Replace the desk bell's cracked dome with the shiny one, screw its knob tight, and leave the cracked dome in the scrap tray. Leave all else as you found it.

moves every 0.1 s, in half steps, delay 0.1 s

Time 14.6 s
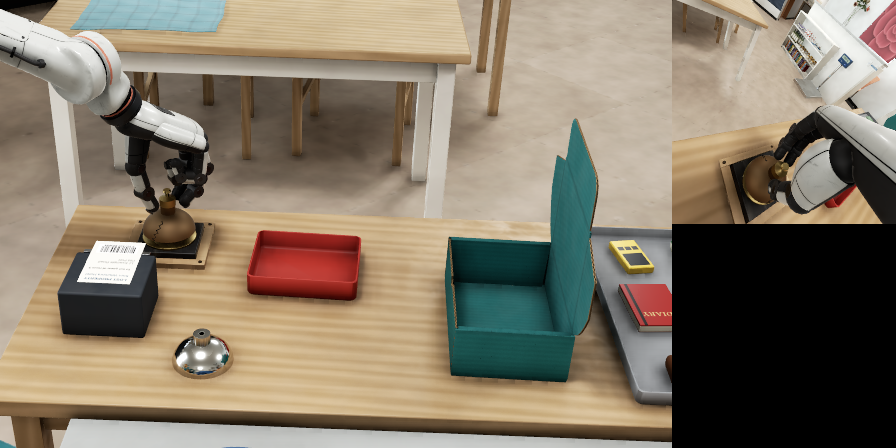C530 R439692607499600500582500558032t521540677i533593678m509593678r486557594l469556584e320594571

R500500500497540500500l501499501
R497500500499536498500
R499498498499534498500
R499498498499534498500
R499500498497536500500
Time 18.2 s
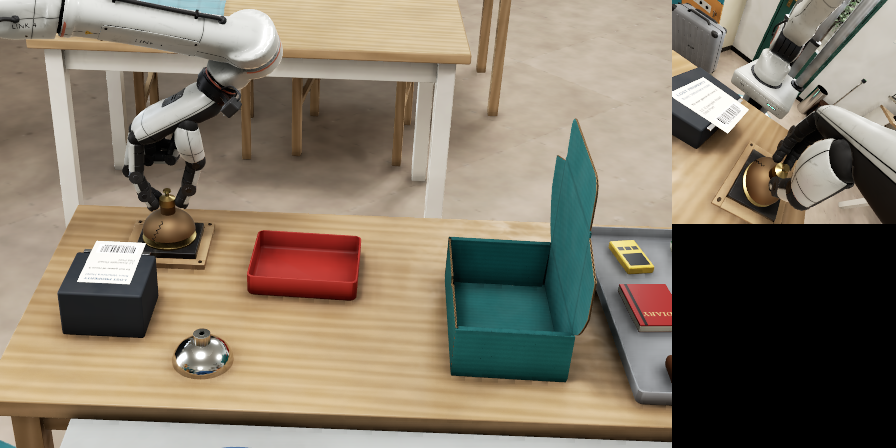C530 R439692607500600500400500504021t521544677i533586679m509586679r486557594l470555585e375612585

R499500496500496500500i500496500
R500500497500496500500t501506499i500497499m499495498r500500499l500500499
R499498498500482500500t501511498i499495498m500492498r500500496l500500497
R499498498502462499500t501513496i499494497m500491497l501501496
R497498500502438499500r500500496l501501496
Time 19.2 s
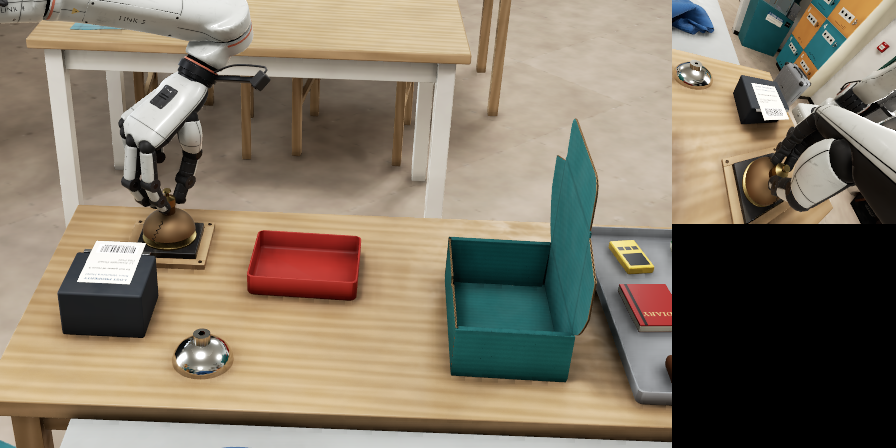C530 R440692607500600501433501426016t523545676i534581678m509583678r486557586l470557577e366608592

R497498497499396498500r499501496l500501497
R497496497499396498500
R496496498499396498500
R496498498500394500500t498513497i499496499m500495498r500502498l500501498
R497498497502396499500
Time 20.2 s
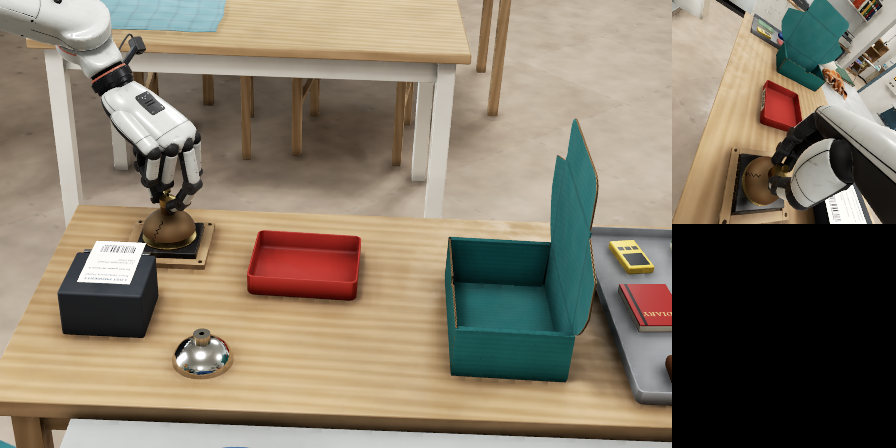C530 R440691608499600499592501461016t523545677i534582678m509583678r485561579l469560572e322594571

R496500495503444497500
R496500495502452499500
R498498494502456499500
R498500494503462500500
R498500494503464500500t496511496m500493497
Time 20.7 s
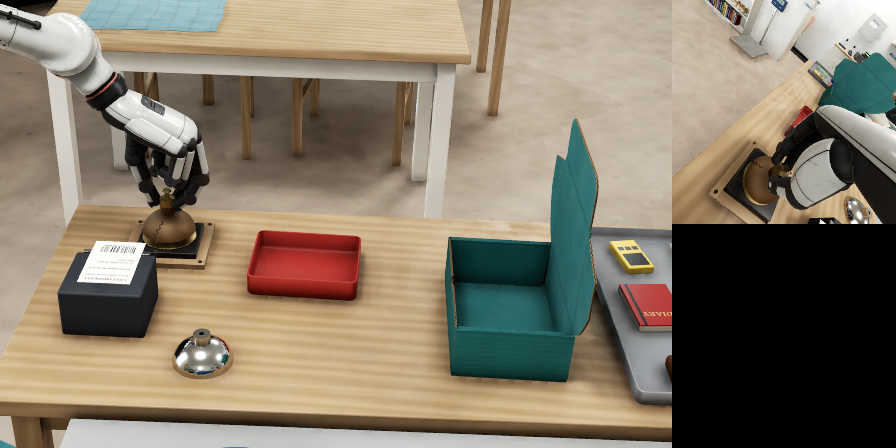C530 R439691608500600499599500512016t523546677i534582678m509583678r485561579l469560572e315594568

R499500496502464499500
R499498496502464499500
R498498494503464500500
R499498496503462500500
R499498496503458500500
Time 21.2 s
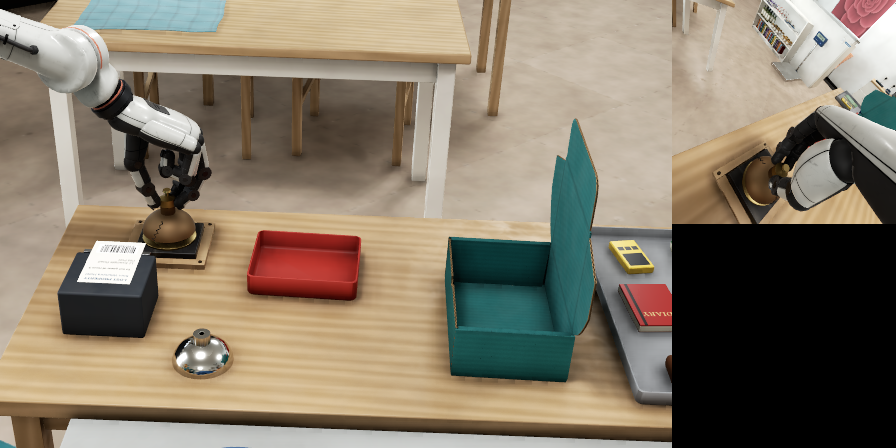C530 R439691608500600499589500545016t522546676i534583678m509584678r485561579l469560572e316594570

R499498496503452500500
R499498496503446500500
R499498496501442502500
R502498496501434502500
R502498496501426502500
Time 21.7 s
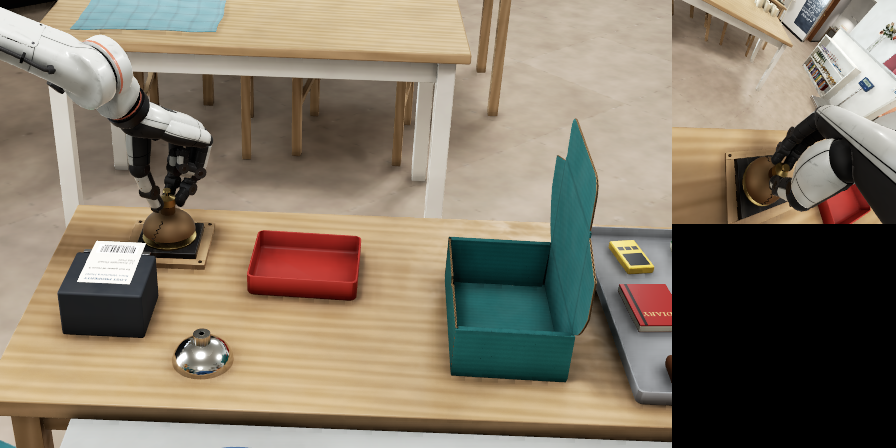C530 R439692608501600500564500577016t521546676i534582678m509584678r485561579l469560572e326594571

R500496497501418502500
R500496497501412502500
R502498496503410503500
R502498496501412504500
R500496497500424503500
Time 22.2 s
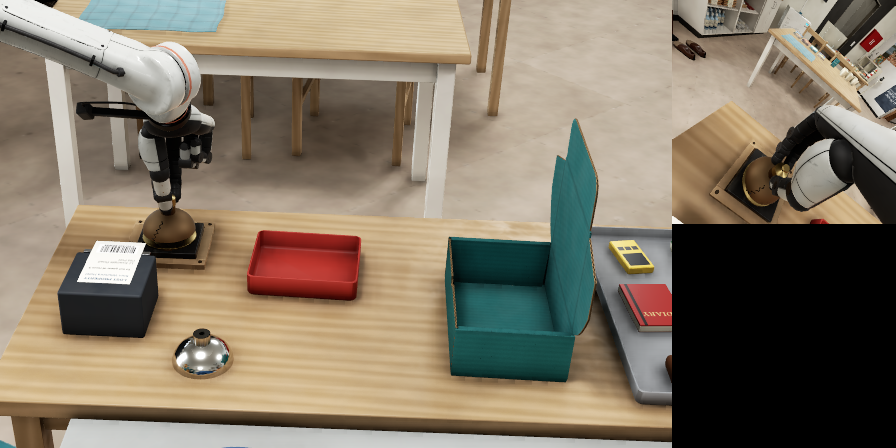C530 R439692608501600500494500600016t521546676i534582678m509584678r485561579l469560572e350598572

R502496499500444503500
R502498499500470503500
hold
Rt499511497m499491496
hold
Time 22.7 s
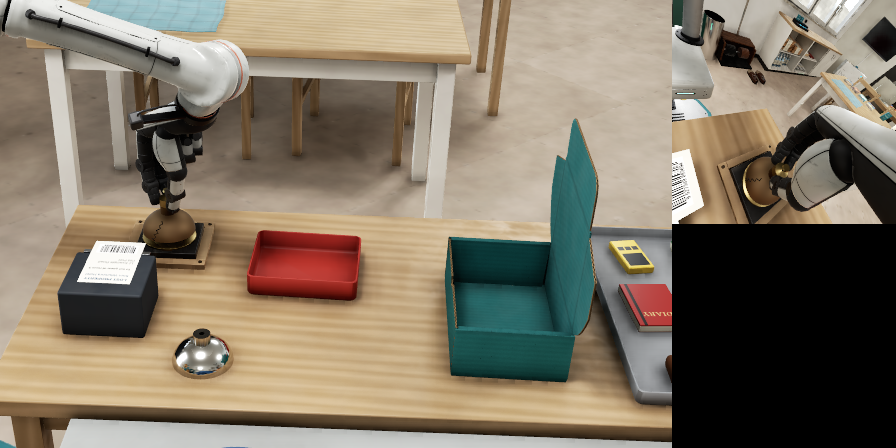C530 R439692607500600500445500584016t521546676i534582678m509584678r485561579l469560572e362603574

Rt499507499i499496499m500494498
Rt500502500i500499500m500498500
R500496497500502500500t500499500i500501500m500501500
R499498498500504500500i500501500m500501500
R499498498500510500500t500498499i500502499m500502499
R499498498499528498500t500498500i500502500m500502500
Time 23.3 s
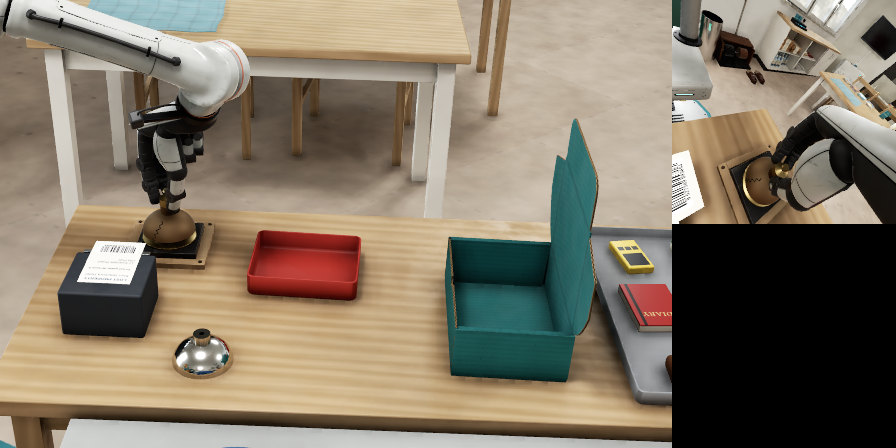C530 R439691607499600500446499584019t521545676i535584679m509586679r485561579l469560572e362603574

R499498498499550498500t500494500i500508500m500508500r500499502l500499502
R496496498502572499500t500496501i499509500m500506500r500498506l501498505
R496496498502586499500t500499500i499506499r500498505l502496506
R496496498500590497500t500501500i499501500r500498509l501498507
R497498500500588497500r500500506
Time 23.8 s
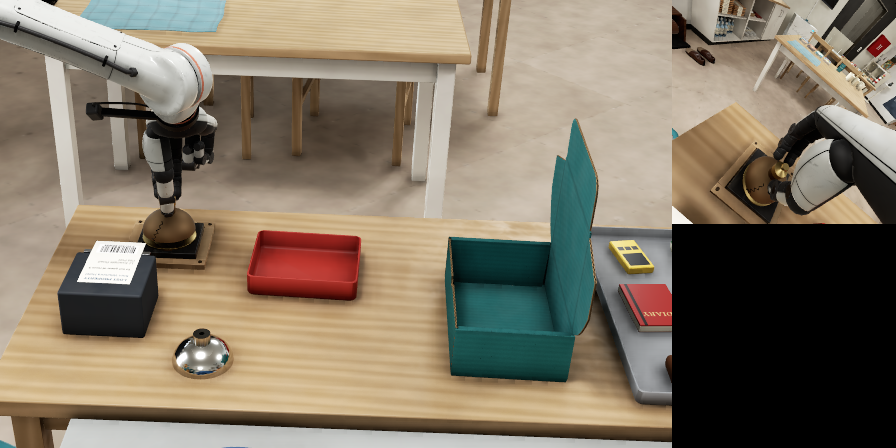C530 R439692607499600500488500599032t521539676i534593678m509593678r486559583l469558575e348598572

R497498500499582496500r500501505l500500504
R497498500499574496500r500500503
R497496500499568496500r500498503l501500502
R497498500500560497500r500499502l501500502
R499498498499554498500r500499502
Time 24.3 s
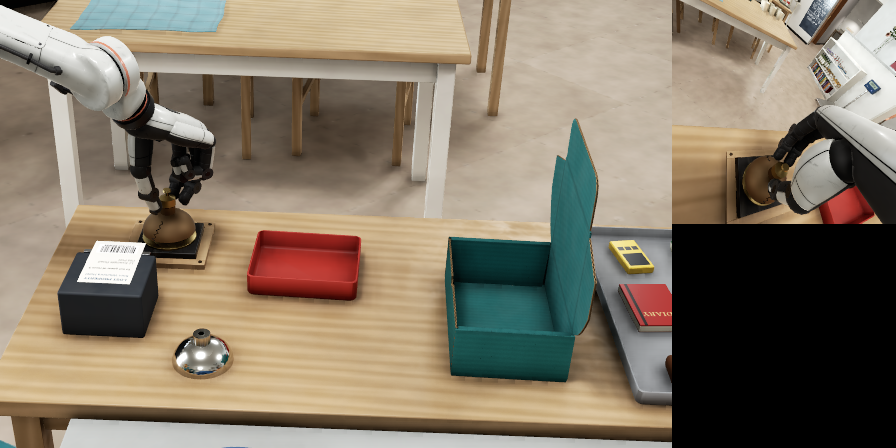C530 R439692607499600500565501576031t521540676i533592678m509593678r486558592l469556583e325594571

R499498498497548497500r500500501
R497498500497542497500
R497498500499538498500
R499498498499536498500
R499498498499536498500
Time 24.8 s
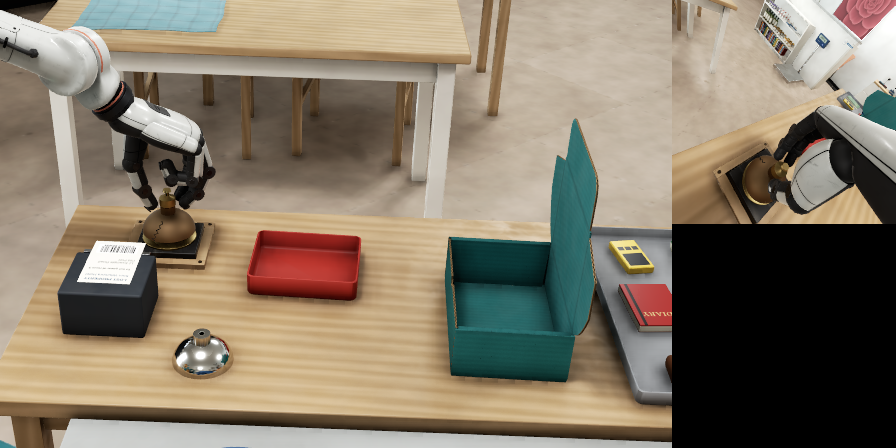C530 R439692607499600501592500540031t521540676i533592678m509593678r486557594l470556584e316594569

R498498501497536500500
R498500501497536500500
R499500498497538500500
R499500498497542500500
R499500498497550500500
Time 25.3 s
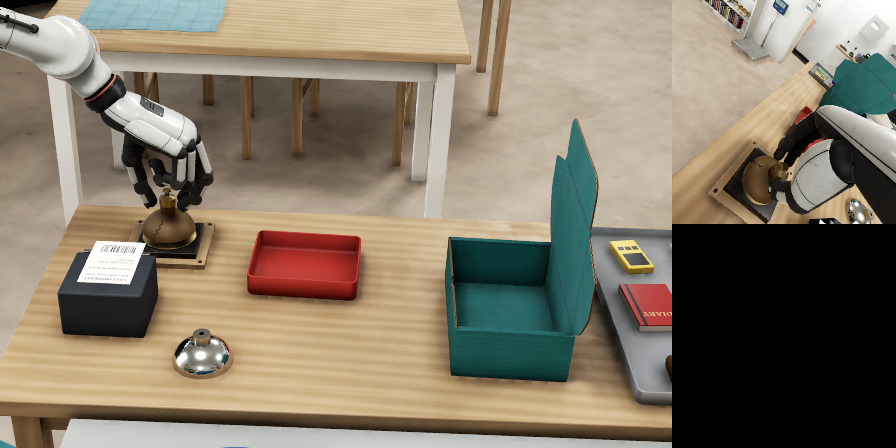C530 R439691607500600501600500506031t521540676i533592678m509593678r486557594l470556584e314594568

R500500497497556500500
R502498499497568500500
R502500499497582500500
R500500500497590500500
R499500498497596503500
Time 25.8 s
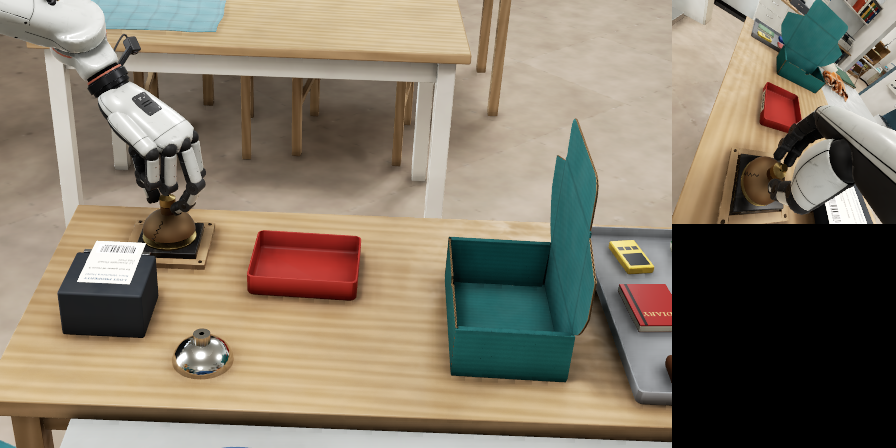C530 R439691607501600501589500455031t521540676i533592678m509593678r486557594l470556584e323594571

R499500498497600503500
R500502500497602503500
R498502501498604504500
R497502500498604504500
R497502500500604503500
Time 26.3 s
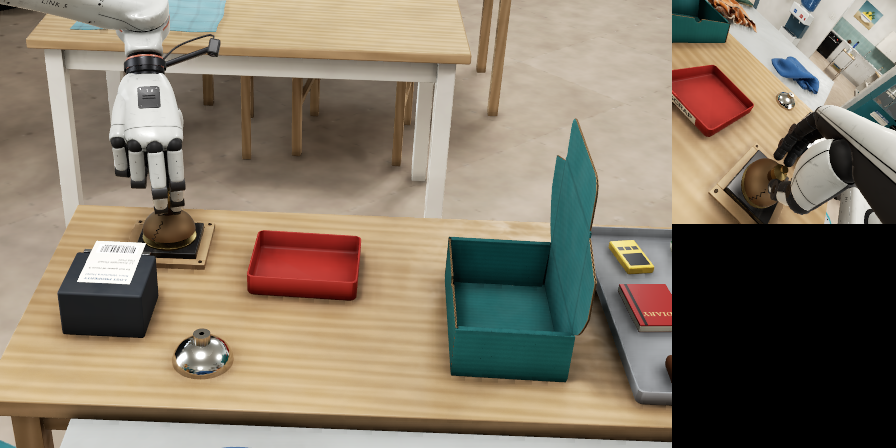C530 R440691607502600500517500401031t521540676i533592678m509593678r486557594l470556584e347599587

R497502500501606504500
R499502498501604504500
R499502498501604502500
R497502500501602502500
R497500500504602502500
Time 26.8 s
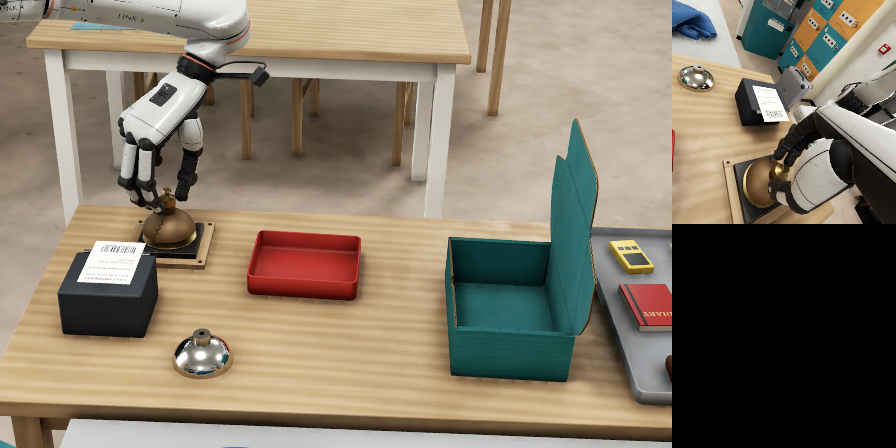C530 R440691607501600498420500439031t521540676i533592678m509593678r486557594l470556584e369610591

R497500500504588502500
R497496500503566500500
R497496500503540500500
hold
hold
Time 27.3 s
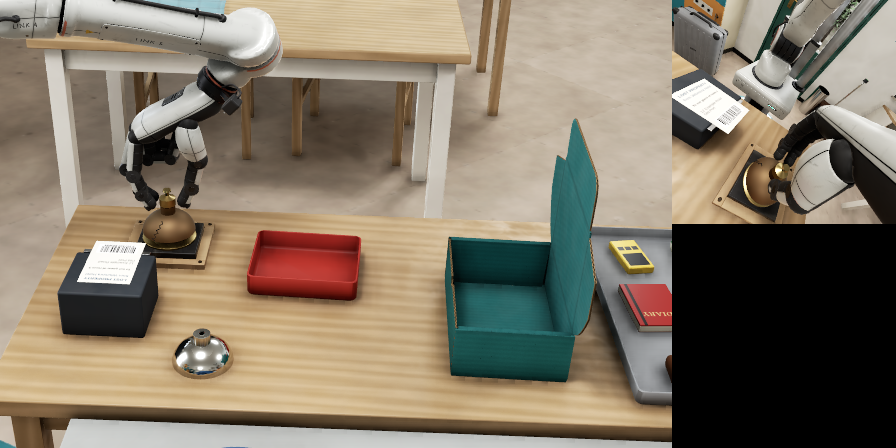C530 R439691607500600498400500506031t521540676i533592678m509593678r486557594l470556584e375612585

hold
Ri500498500m500498500
R499500498500496500500t500504501i500495500m500494500
Ri500494500
R499498498502496499500t500505500i500494500m500494500
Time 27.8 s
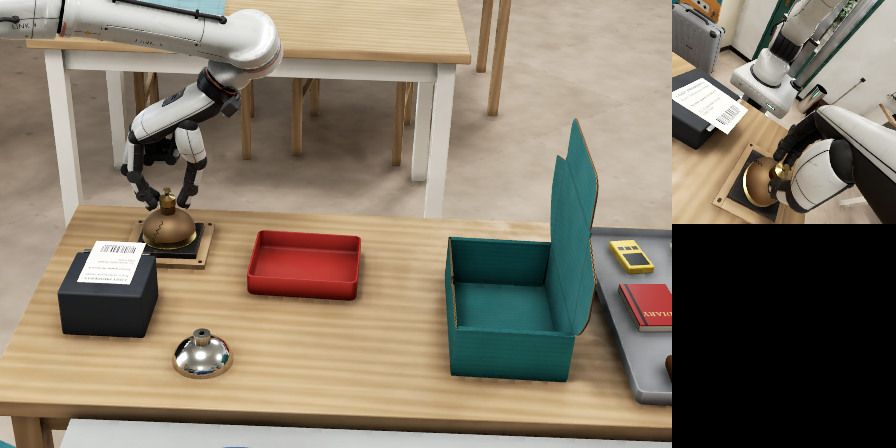C530 R439692607500600499400500505026t521542677i533589678m509589678r486557594l470556584e375612585

R497496497502496499500t500507500i500494500m500494500
R497498497500496500500i500494500m500499500
R499498498500496500500t500501500i500494500m500500499
R499498498500492500500t501506498i500498499m500495498r500500499
R499500498500474500500t501510497i499496498m500492498r500500496l501500498
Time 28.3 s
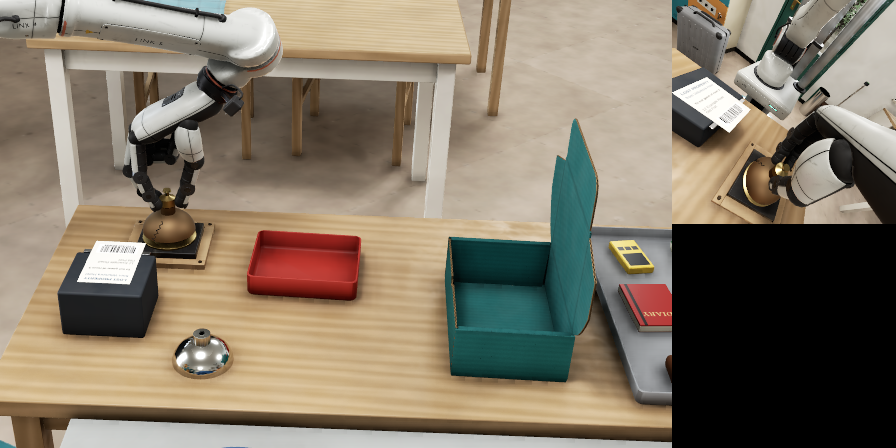C530 R439691607500600500400500501018t521545678i534583679m509587679r486557594l470556584e375612585

R497500500500452500500t501512497i499496498m500492498l501501496
R497498500500428500500t500511497i499495498r500500496
R499500498500408500500t500513496i499494498m499494497r500500496l501501496
R497498497500398500500t500514496m499493497r500500496l501501497
R497498497499396498500t500515496r500501496l500501497
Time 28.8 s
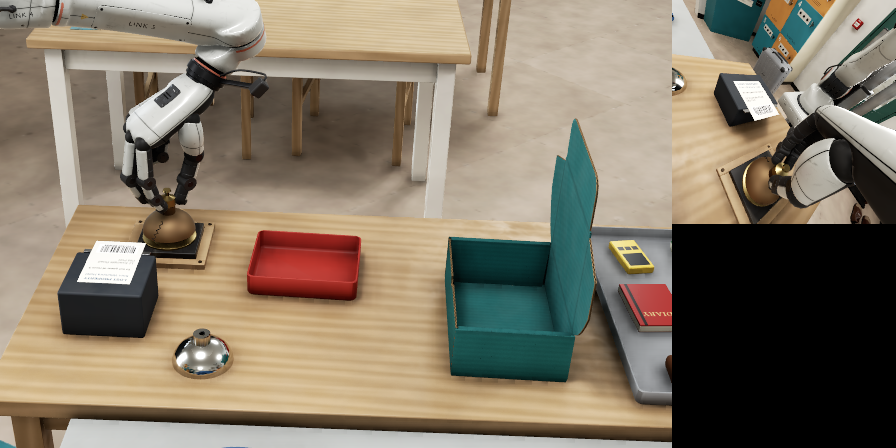C530 R440691607500600501418500442016t522546677i534583678m509584678r486557588l470557579e371611590

R497498497499394498500t499515496r500501496l500501497
R497498497499396498500r500501496l500501497
R497498497499396498500r500501496l500501497
R497498497499398498500
R496498495499396498500m500495498r499502498l500501498
